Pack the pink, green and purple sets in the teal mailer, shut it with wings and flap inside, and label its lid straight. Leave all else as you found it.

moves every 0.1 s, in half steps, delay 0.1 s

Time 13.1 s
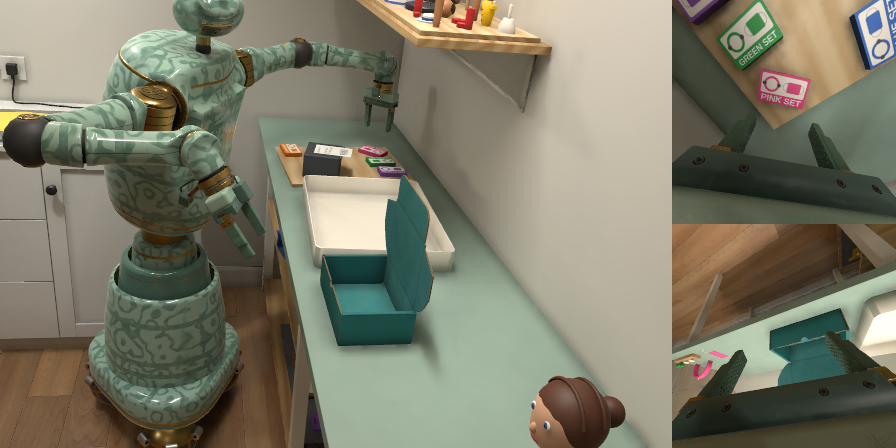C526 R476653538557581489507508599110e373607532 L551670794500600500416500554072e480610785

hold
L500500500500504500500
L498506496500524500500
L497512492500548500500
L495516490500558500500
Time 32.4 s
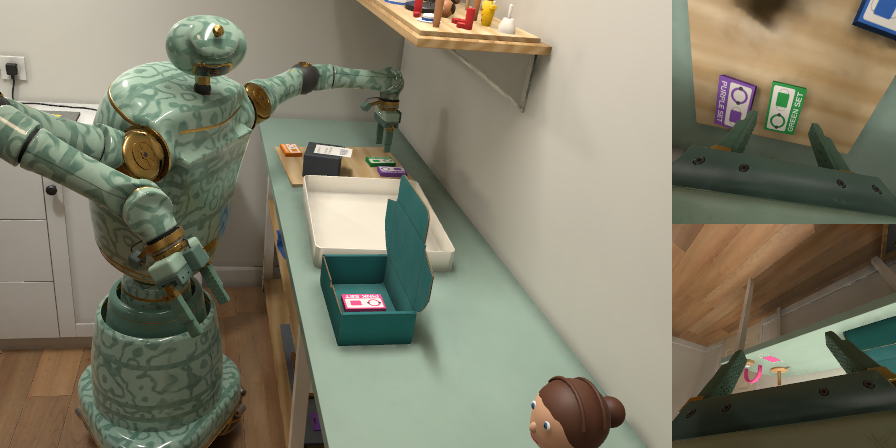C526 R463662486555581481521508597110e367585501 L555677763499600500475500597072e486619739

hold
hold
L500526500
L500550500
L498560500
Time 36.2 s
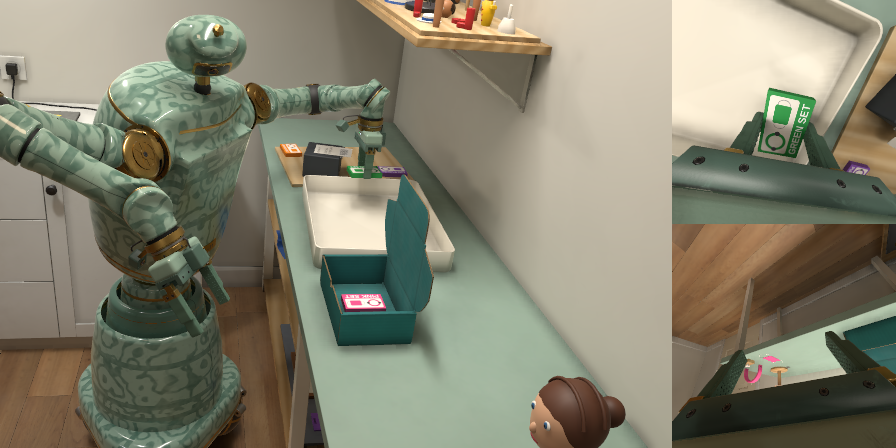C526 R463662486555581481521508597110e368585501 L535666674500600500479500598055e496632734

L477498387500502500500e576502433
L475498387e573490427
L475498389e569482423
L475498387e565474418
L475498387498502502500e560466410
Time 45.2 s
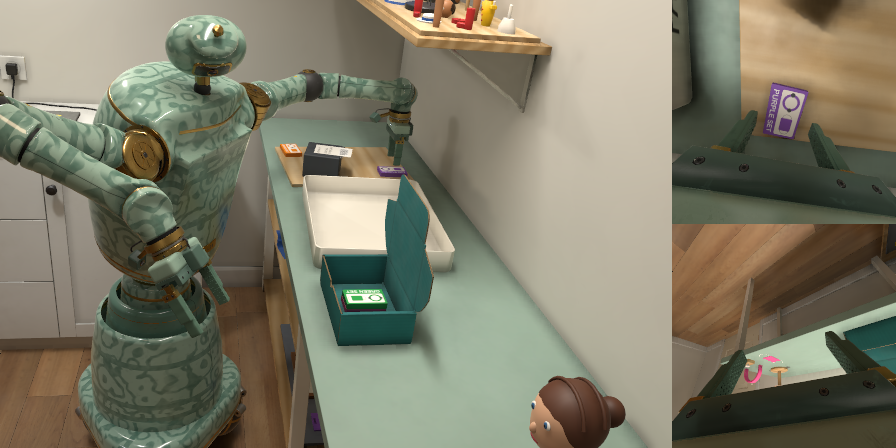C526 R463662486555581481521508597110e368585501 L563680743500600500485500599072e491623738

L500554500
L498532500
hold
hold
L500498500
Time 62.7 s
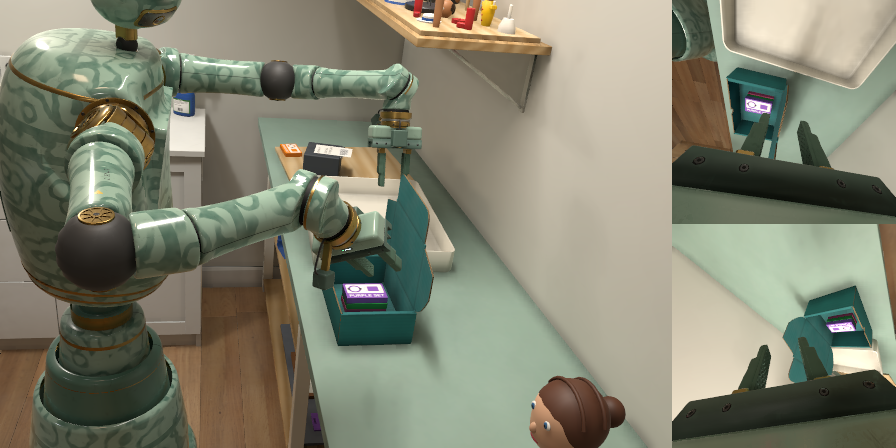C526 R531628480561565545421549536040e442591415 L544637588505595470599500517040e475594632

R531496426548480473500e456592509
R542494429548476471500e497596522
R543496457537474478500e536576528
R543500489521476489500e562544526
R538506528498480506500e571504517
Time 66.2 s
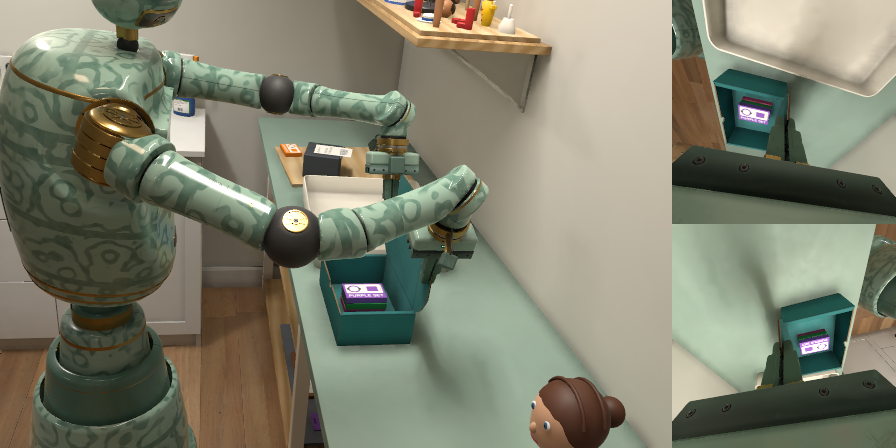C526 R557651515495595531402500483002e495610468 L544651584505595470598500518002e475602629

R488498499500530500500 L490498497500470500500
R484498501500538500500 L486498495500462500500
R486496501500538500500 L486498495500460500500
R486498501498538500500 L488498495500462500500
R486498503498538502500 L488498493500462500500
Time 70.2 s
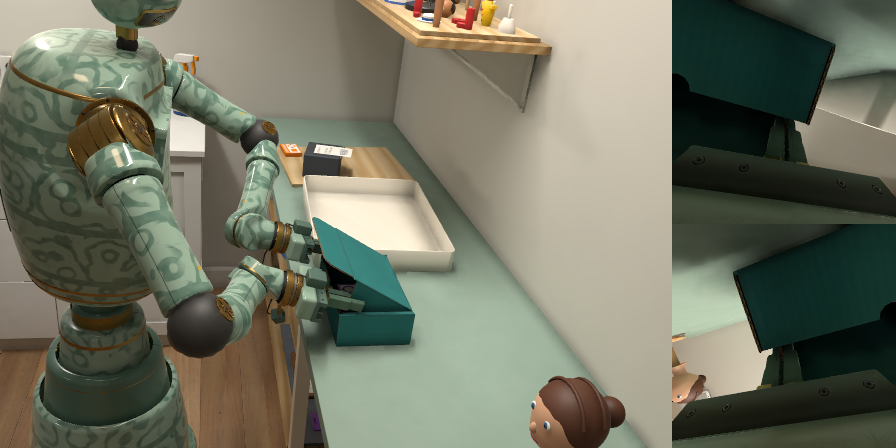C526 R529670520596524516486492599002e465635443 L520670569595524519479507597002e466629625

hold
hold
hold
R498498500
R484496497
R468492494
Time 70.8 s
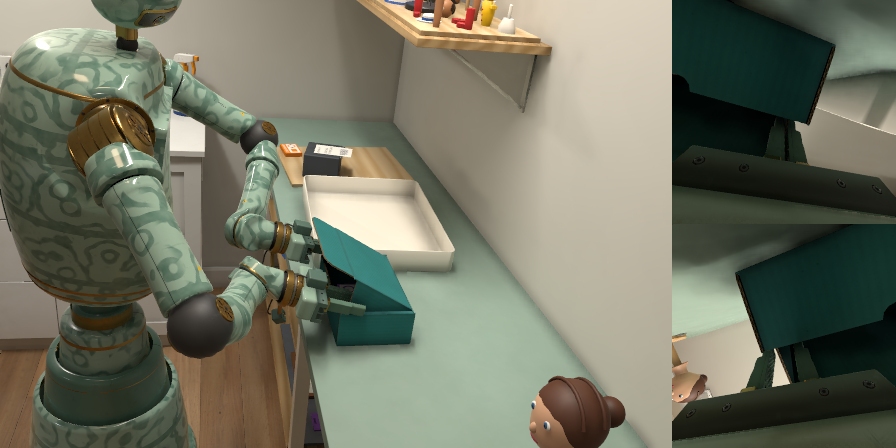C526 R529670520596524515487492599026e465635443 L520670569595524519479507597002e466629625

R453488493
R453484487498500500500
R479482455492494503500
R515478421484488507500
R541472415479480509500e491388424
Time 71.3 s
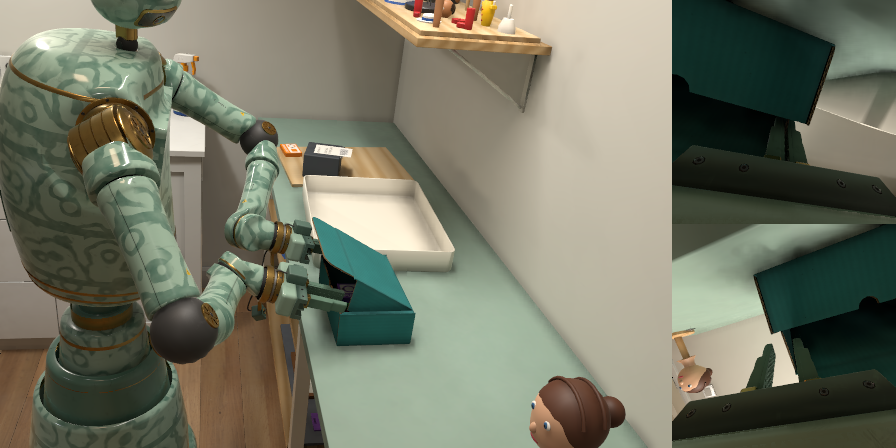C526 R520668517596525515486493599026e460633437 L520670569595524519479507597002e466629625

R556468430473476512500
R567468458463468516500
R573468481455462519500
R574468501453460521500
R571470515453458521500
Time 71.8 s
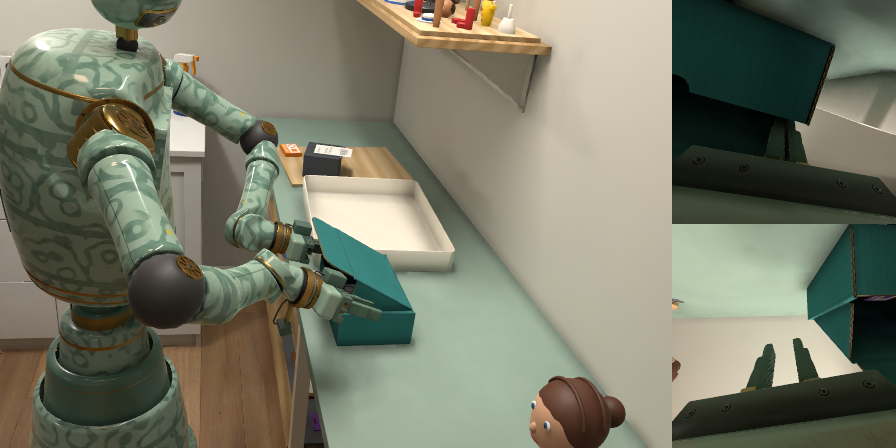C526 R535660500586543528460520590026e459608424 L520670569595524519478507597002e466629625

R564476532453456521500e562452532
R555484545453456519500e577452551
R546490557453458519500
R540496566451458521500
R533504572451458521500
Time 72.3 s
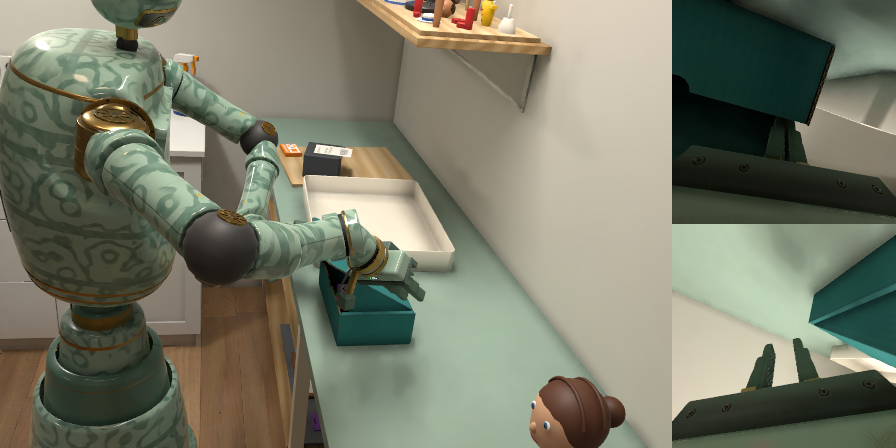C526 R551655508563570533426541554026e476596434 L520670569595524519478507597002e466629625

R525510577453458521500
R515524585457462519500
R508536592463468514500
R500548594469472512500
R496554590473474512500
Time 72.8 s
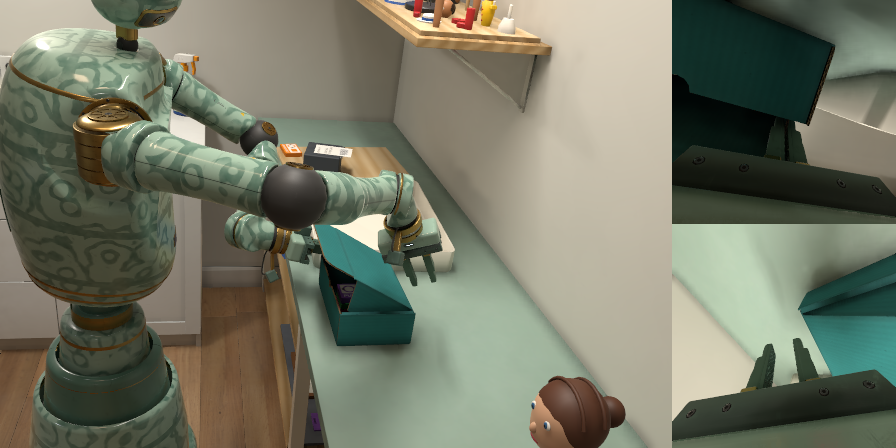C526 R558660529540590518408540506026e496590463 L520670569595524519478507597002e466629625

R493550577477480510500
R492538561480484507500
R494520534
R499506512
R500500500500500500500
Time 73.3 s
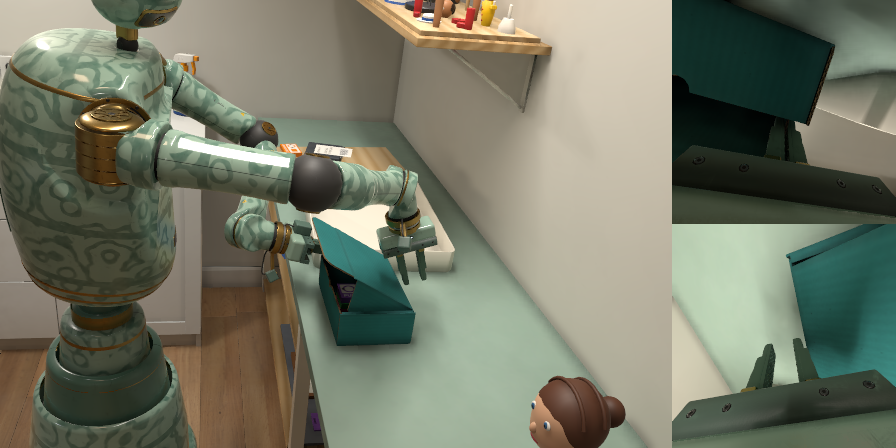C526 R557671547530595505406531484026e500596488 L520670569595524519478507597002e466629625

hold
hold
hold
hold
hold
R502500500
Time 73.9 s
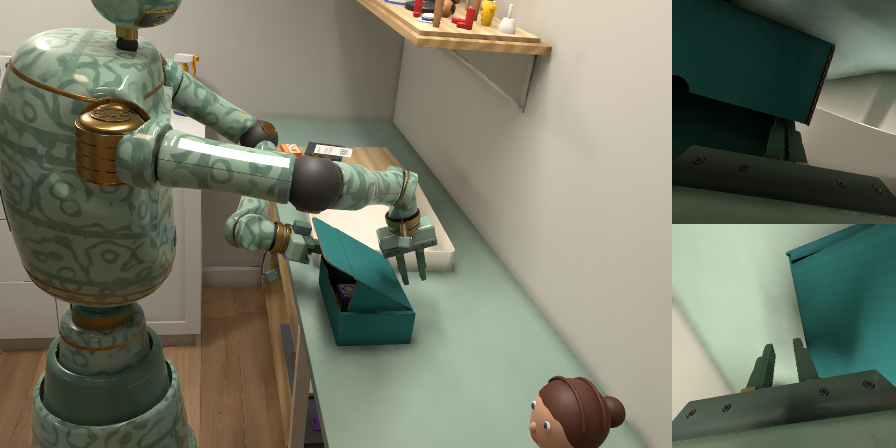C526 R558671547530595505406531483026e500596488 L520670569595524519478507597002e466629625

hold
hold
hold
R500522502500500500474
R502544506e497522518
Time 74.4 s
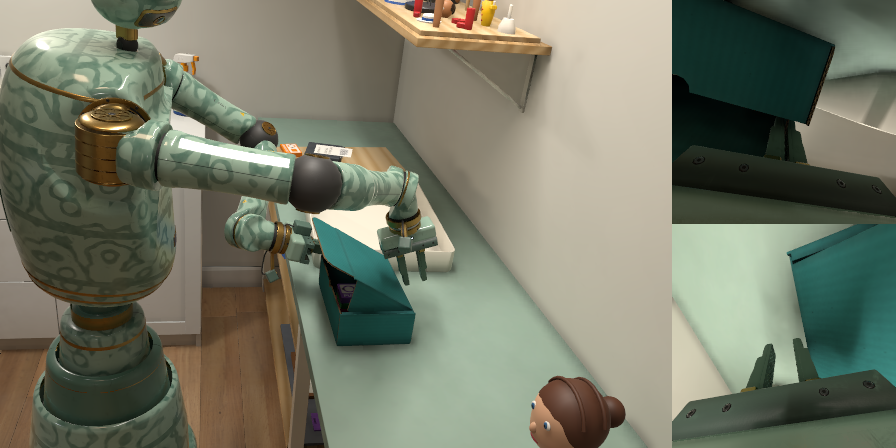C526 R558671547530595505406531484026e500597488 L520670569595524519478507597002e466629625

R500542504
R500528502
R500522500
R500520500
R498512500
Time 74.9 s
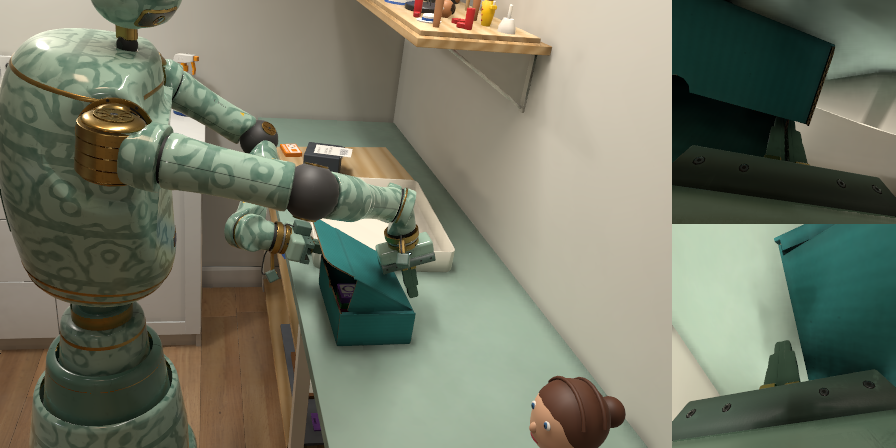C526 R558681548530595505406531483000e500602492 L520670569595524519478507597002e466629625

hold
hold
hold
L500500500500500502522
hold
L500500500
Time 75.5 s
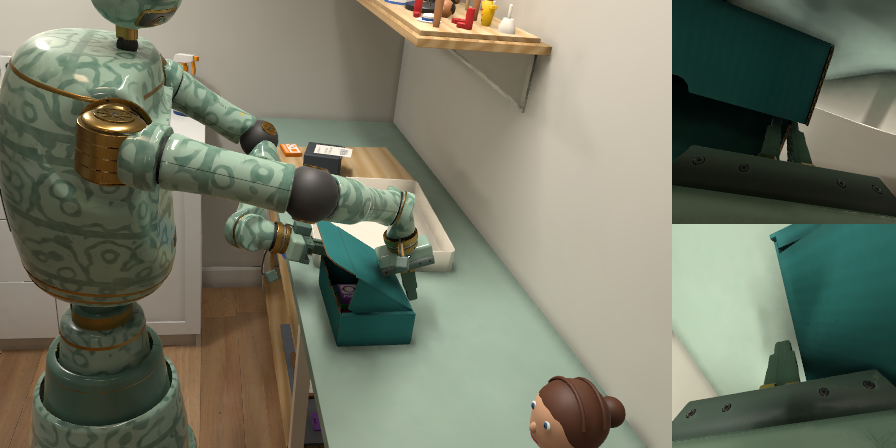C526 R558682548530595506406531483000e500603492 L520670569595524519478507597010e466629625

hold
L490496499
L476492496e480528507
L461490492e467546510
L451488489e456556509
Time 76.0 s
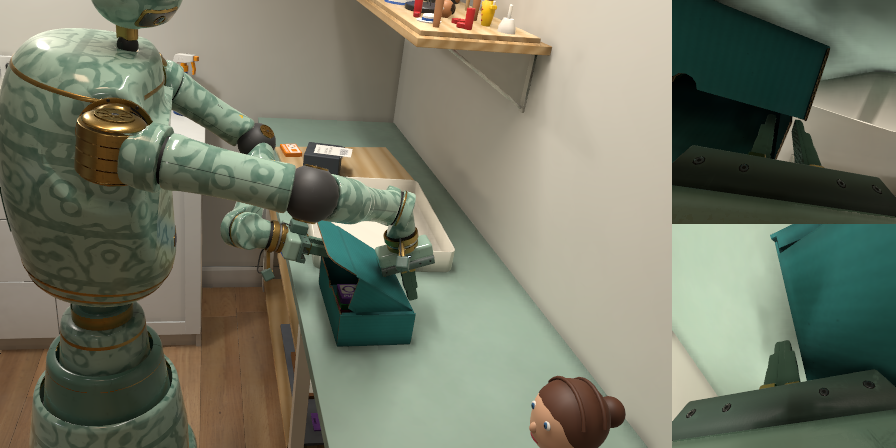C526 R558682548530595505406531483000e500603492 L517670569595525519478507597024e465631626

L452482509499502512500e458540529
L465476546500504534500
L476466566499508552500
L480454557496508558500e499454572
L478440535494506559500e511454543
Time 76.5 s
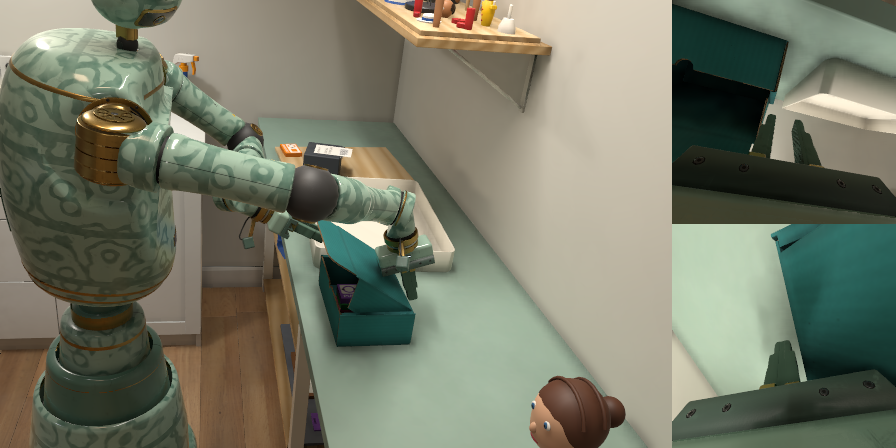C526 R558682548530595505406531483000e500603492 L508665576588545517480502598024e456636639

L477430514492502559500e529446514
L476426496490500561500e548430493
L475426480490500561500e559404484
L479438455491500547500e562390470
L489456425
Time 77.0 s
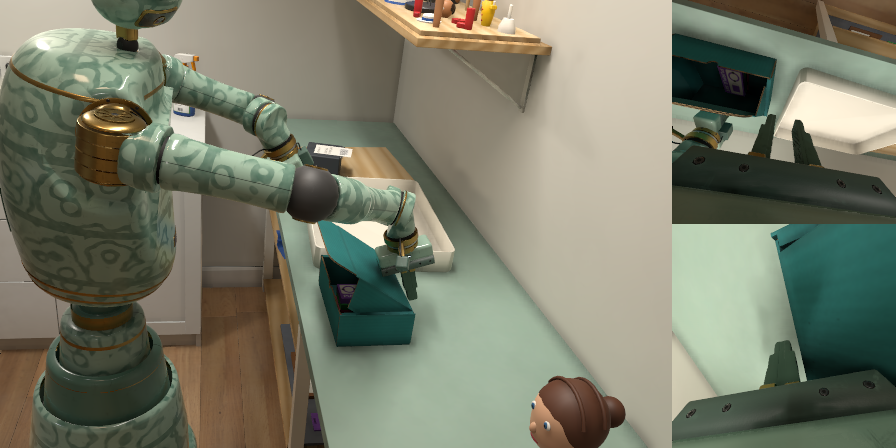C526 R558682548530595505406531483000e500603492 L502646578548587508483500599024e465619643

L498476402500500502500
L503490392501500492500
L505498389501500488500e529466394
L505500391501500488500e519474393
L506500401501500490500e510488401
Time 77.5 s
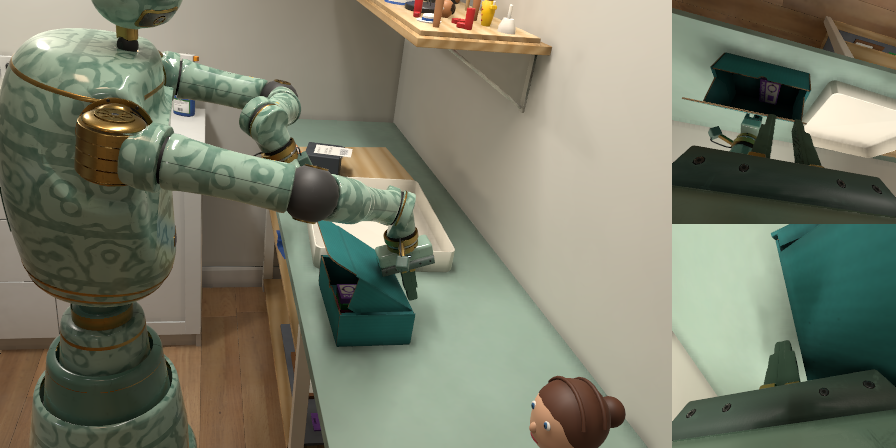C526 R558682548530595505406531483000e500603492 L502642552549587509483500598024e477603621

L505500420501500492500e503500418
L503500446499500492500
L500500474
L500498494
hold
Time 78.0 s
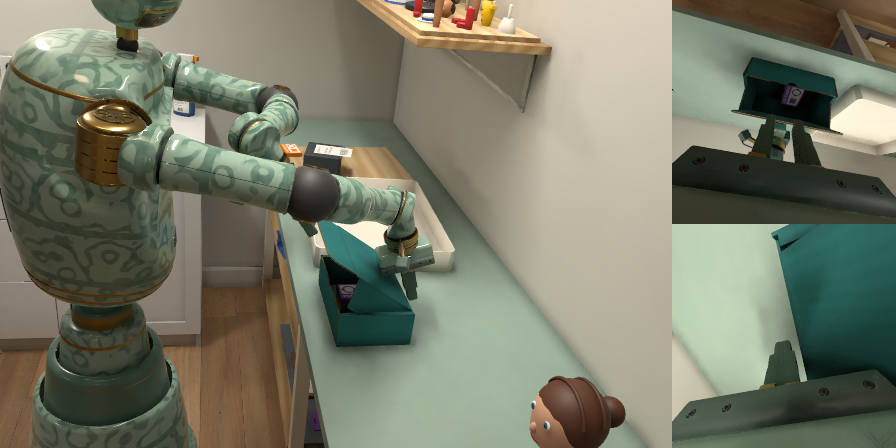C526 R558682548530595505406531483000e500603492 L502642536554584510482500598024e478602603

hold
L524512502503502488500
L544524505504502476500
L536526504503500480500
L516518503
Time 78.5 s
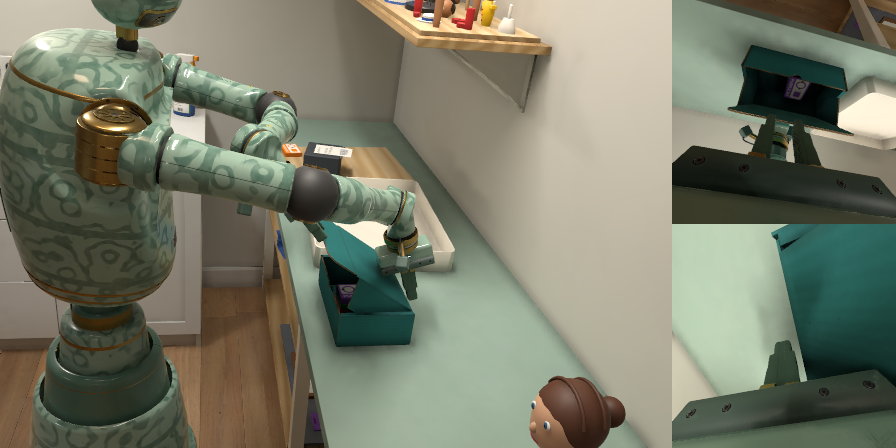C526 R558682548530595505406531483000e500603492 L508645537562578511483500599024e477605603

L504518502
L498522500
L496526500
L496530500
L498534502
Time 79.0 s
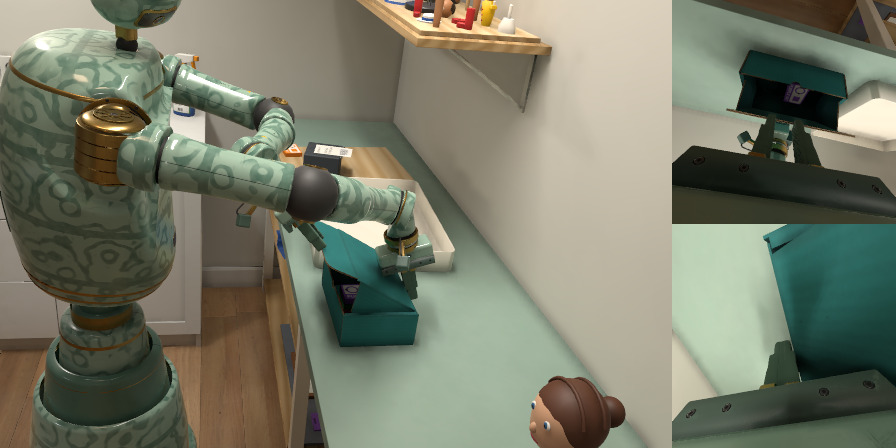C526 R558681548530595505406531483000e500603492 L507650537563577511483500599024e476609603

L502538502
L506538504
L512540505
L518540507
L525538508
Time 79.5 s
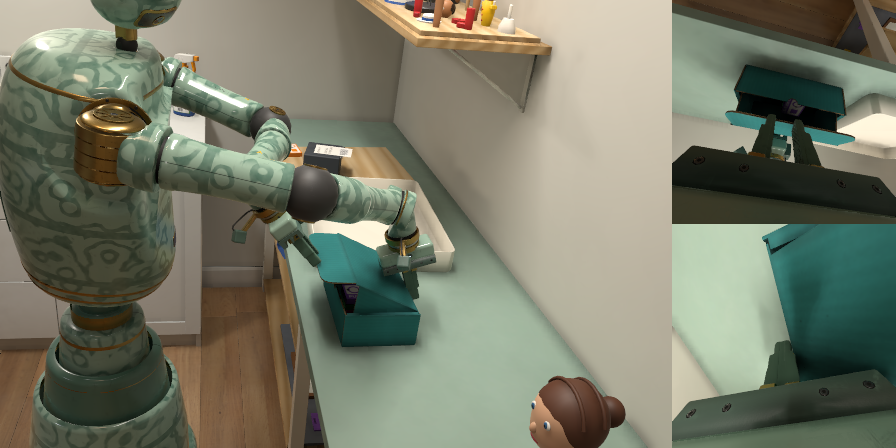C526 R559681548531595505406531483000e500603492 L506659536563577510483500599024e475614602

L527536508
L527532508
L526526506
L526524506
L528520506
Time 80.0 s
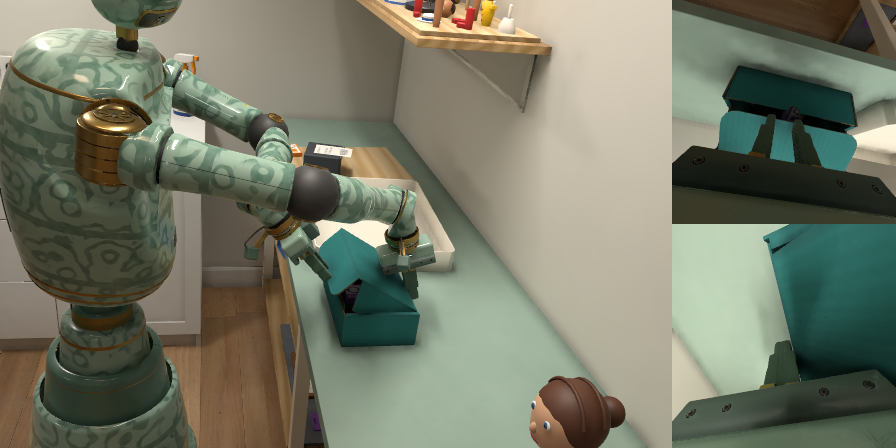C526 R559681548530595505406531483000e500602492 L511666537563577511483500599024e473618603

L531516508
L533512508
L528508506
L518504505
hold
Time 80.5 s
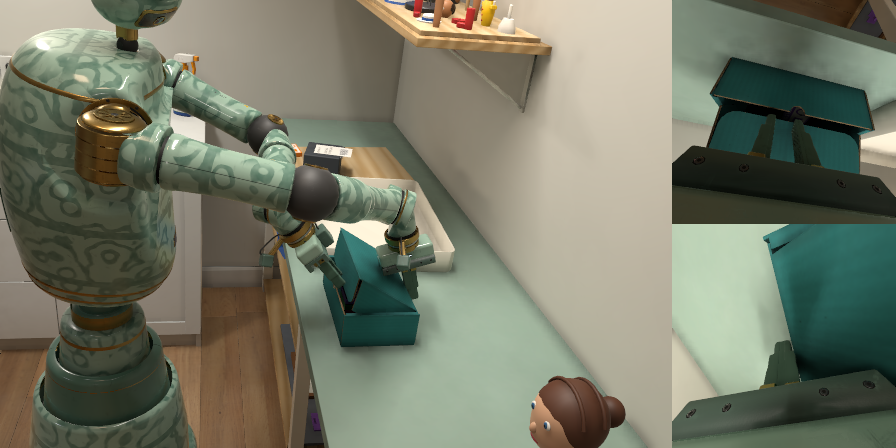C526 R558681548530595505406531483000e500602492 L519671539563577511483500599024e473619604

L504500502
hold
hold
hold
R498508502 L504498506
R500514502 L507498508500502500500
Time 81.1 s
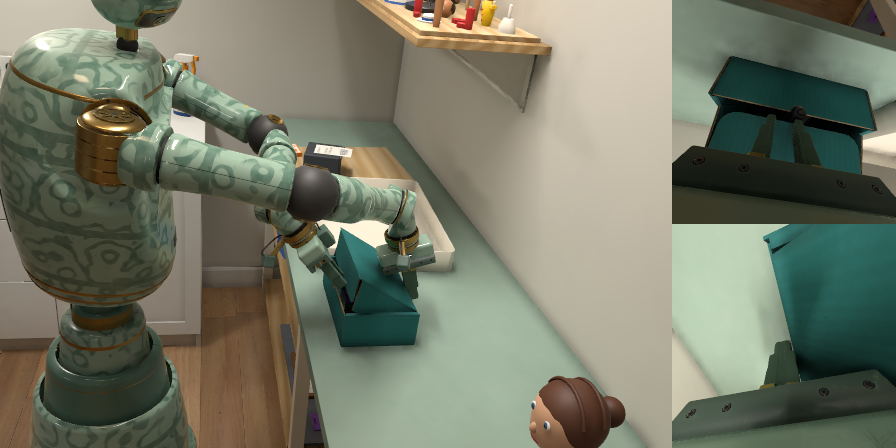C526 R558681548530595505406531483000e500602492 L519671539563577511483500599024e473619604

R502520502 L507500508
R502524502
R502524500 L502502502
R500524500 L500502500
R502524500 L498502500
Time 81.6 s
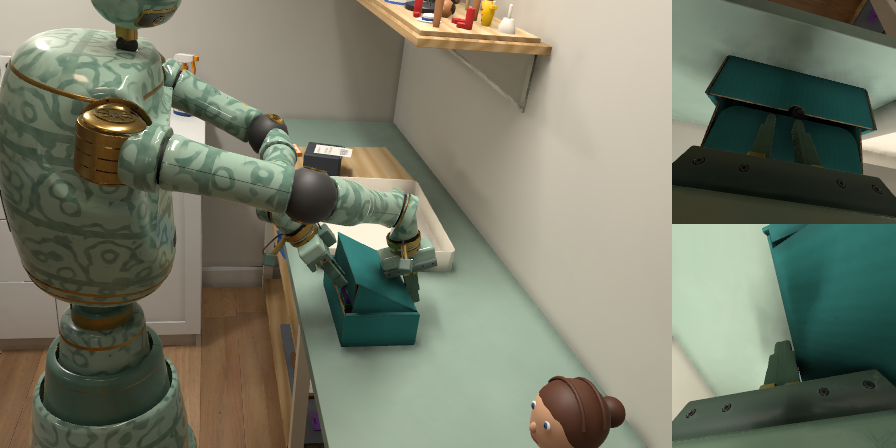C526 R560684548529595505406530483000e499605494 L520671540563577510484500599024e473619605

R502526500
R502524500 L500500502
R500522500 L500500502
hold
hold
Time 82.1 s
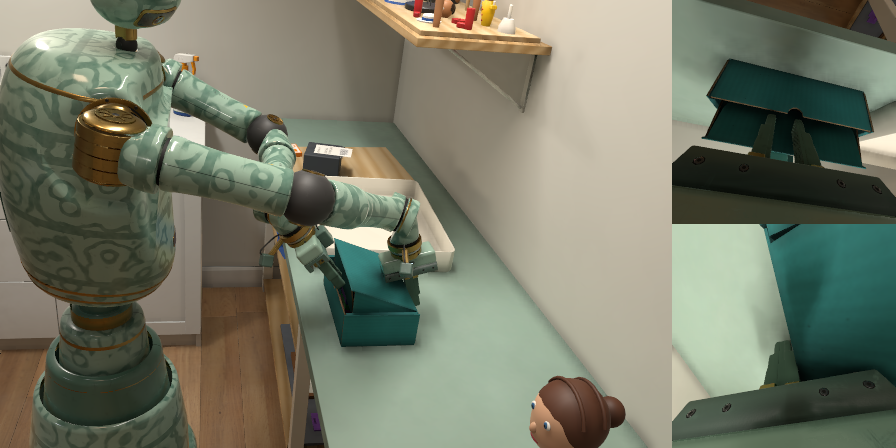C526 R560686548529596505406529483000e499607496 L518671540563577510484500599024e473619605

hold
hold
L480490501
L460476505500500500500
L481446511499500512500
L517424517498500524500
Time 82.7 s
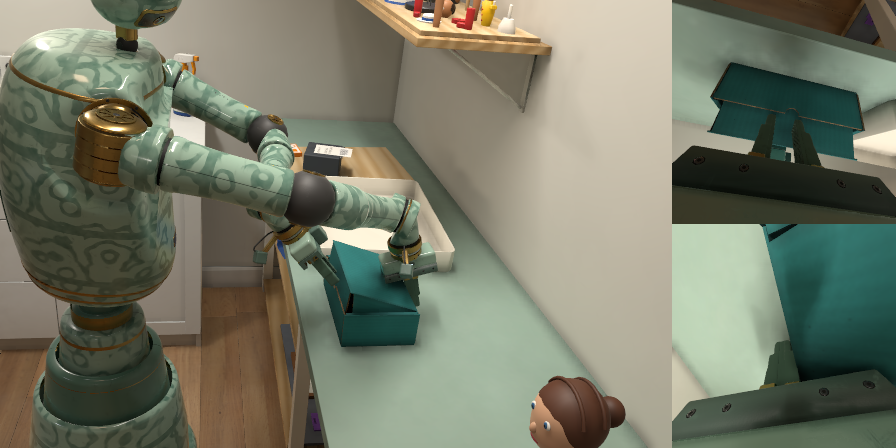C526 R560686548528596505406529483000e499607496 L514669540563577510484500599024e473620606

L551446521497500518500
R500510500 L564488522
R500494500 L543530513e498506502
R502472498 L516552505500500500500
R505440486 L500552500
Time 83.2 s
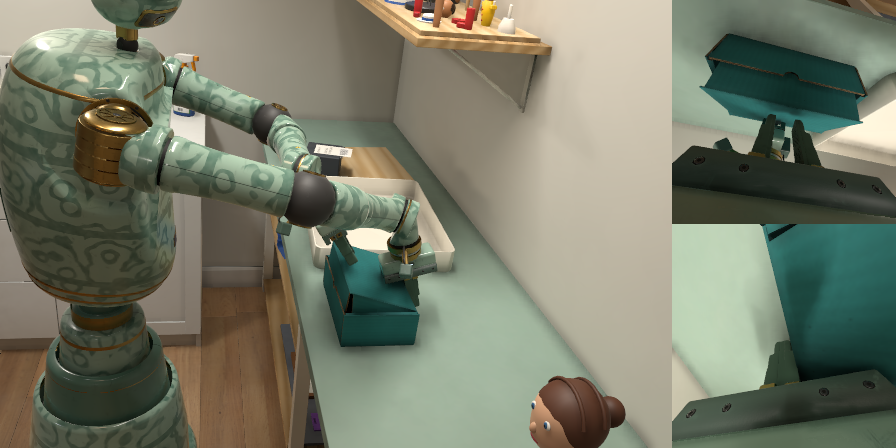C526 R560686548528596505406529483000e499606495 L524662545554584509484500599024e475614609

R504420472e509444455 L494544498
R505414456 L496538498
R506420441 L498536500
R503438424 L498524500
R500458408
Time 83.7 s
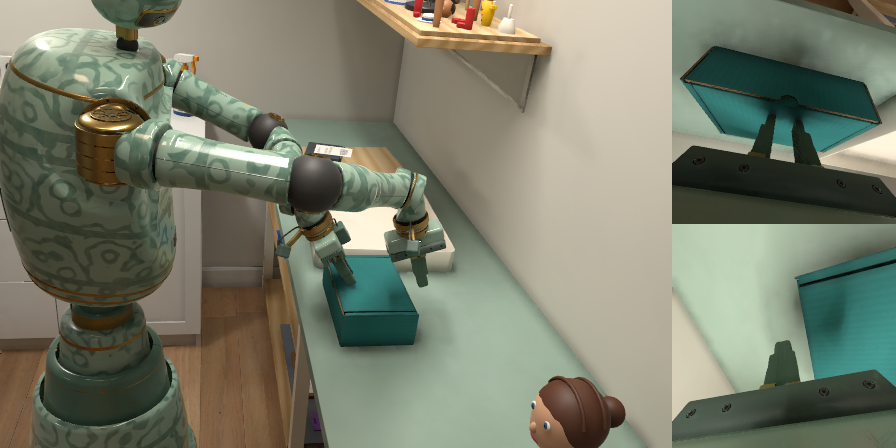C526 R561667539531595505406531484000e500594483 L524673544554584509484500599024e473620608

R500474400
R500482402
R498486414e478484435
R498488434e481488451
R498492464500500500500e490496475
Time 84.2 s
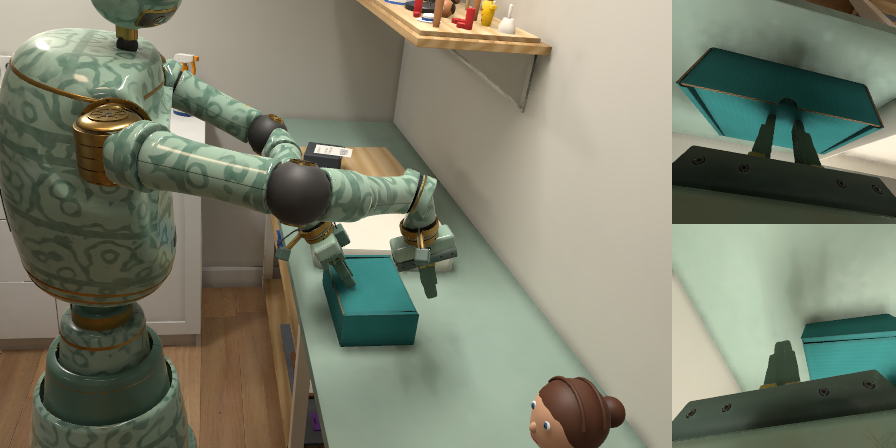C526 R561660515530595506406531484000e495589461 L524674544554583509484500599024e473620608

R499500486
hold
R500500500
hold
hold
R500500502
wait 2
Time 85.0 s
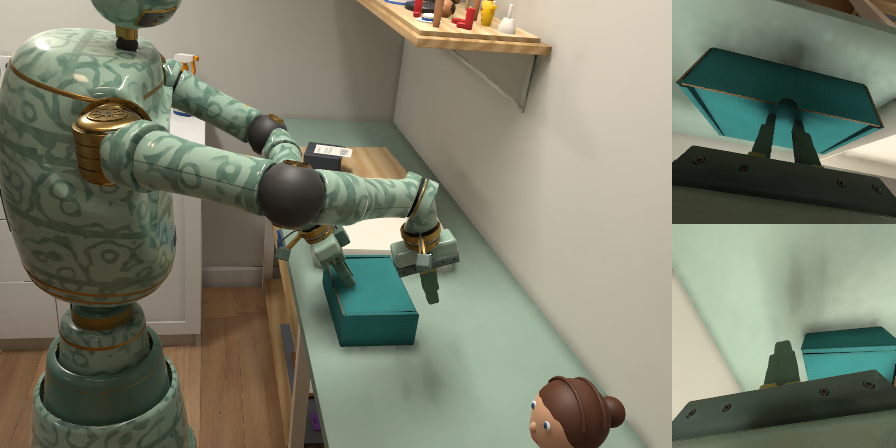C526 R561659510530595506406531484000e493589458 L524674544554583509484500599024e473620608

hold
R493496516504494496538 L496472498
R486494535507488490500 L492436501
R481490549511484483500 L489410511
R476488560513482481500 L482410525500500502500e514452533
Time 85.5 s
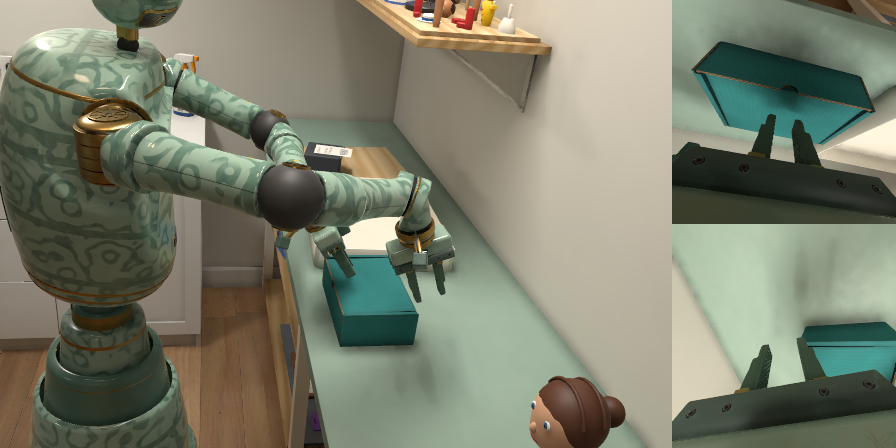C526 R559659515535593511409536479038e493589457 L523665545554584509484500599024e474618609

R474486566515478479500 L471436554498500506500
R472486570517478477500 L463468583499498512500
R471486572517478477500 L460488599499498514500
R471486572517476477500 L459494603499498514500
R472486570517476479500 L458496601497498514500
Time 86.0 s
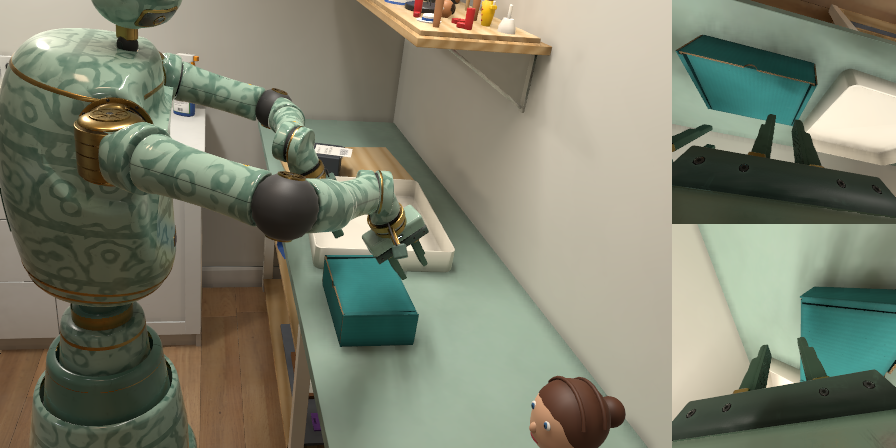C526 R552655533548582531424557469038e492592454 L515654563547588507484500599024e474610627

R470486570517476479500 L458496601499498514500
R469486572517476477500 L456496601499498514500
R469486572517476477500 L456496601499498514500
R468486570517476477500e503528512 L457496603499498514500
R468486570517478477500 L457496603499500514500
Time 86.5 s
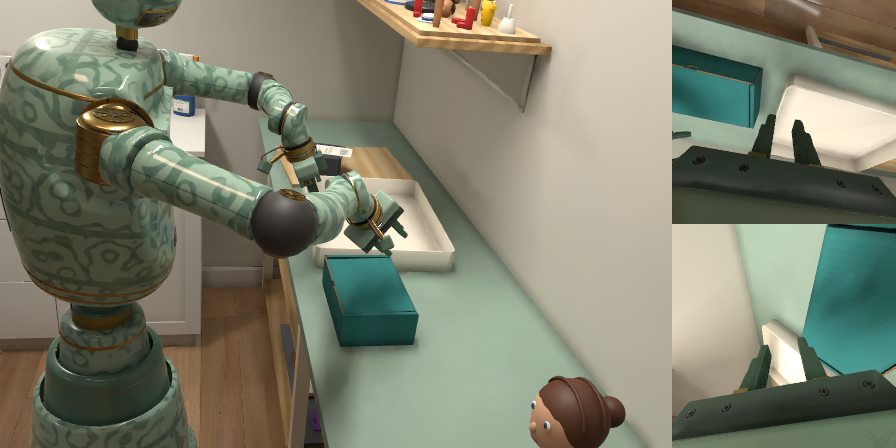C526 R544652552554565554445575464038e492599455 L504653589537593506483500598024e464607652

R468486570517478477500 L456498601497500514500
R468484570517476477500 L458496601497498514500
R468484568517476477500 L458496601499498512500e416492566
R468484566517478479500 L458496601499498512500e414490558
R470486560515480481500 L458496597499498512500e415486550
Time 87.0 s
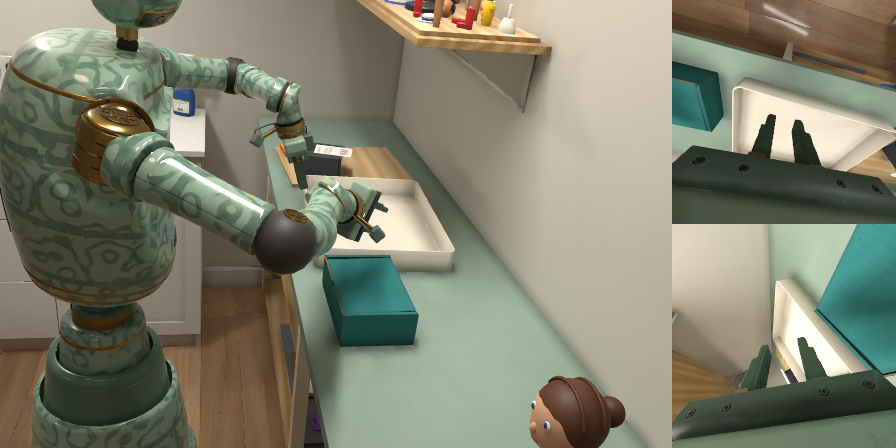C526 R536648571551545573469589467038e492609460 L494652616526597504482501598024e443605673

R473488552513482483500 L462494591499498512500
R478492539509486485500 L470496568499500510500
R486494527507490490500 L479498547501500508500
R493496512 L489500523
hold
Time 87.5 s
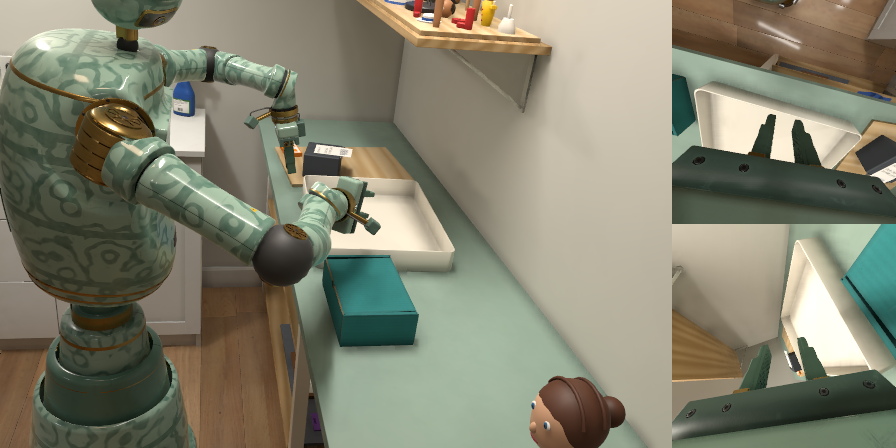C526 R530645583545531583485595473038e492617466 L486651635517598503482500598024e425601683

R500498500 L500498500
L500498500
hold
B502504503
B505511509
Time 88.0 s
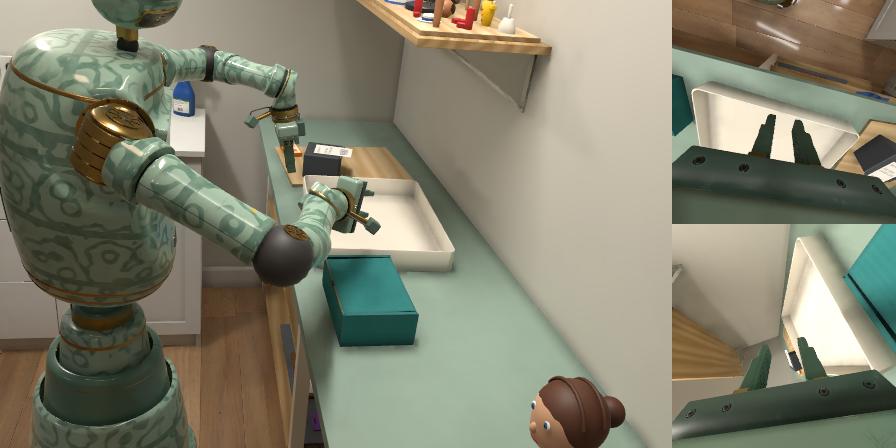C526 R530645583545531584485595473038e492618466 L486651635517599504481500598024e425601683

B509518515
B513525521
B516532527
B519538531
B521543535
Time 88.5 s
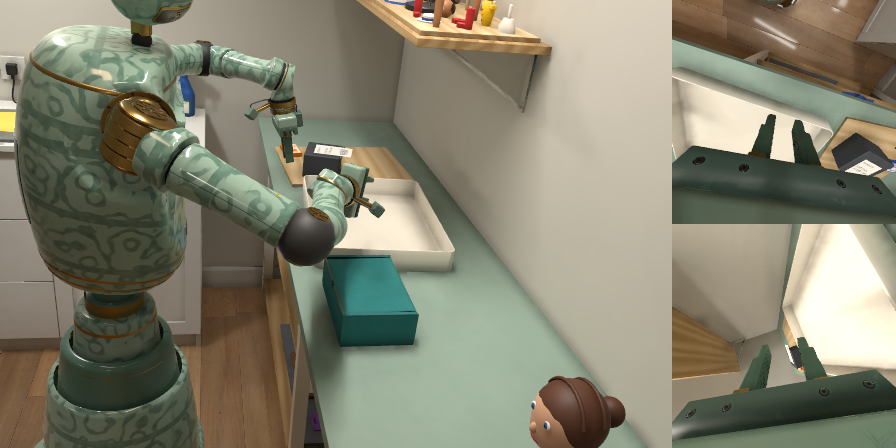C526 R531645606539531587487595472038e500618484 L483651655516599505474499597024e419601696

B523547539
B523550541
B524551542
B524552542
B524550541
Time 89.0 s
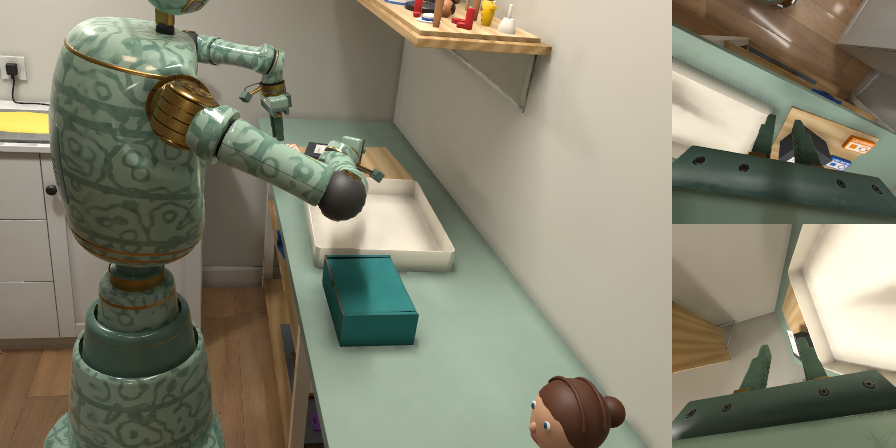C526 R528645649527531591491595470038e514617527 L474651691516599507462500592024e404601726

B523549540
B522545537
B519540533
B517535529
B514529524
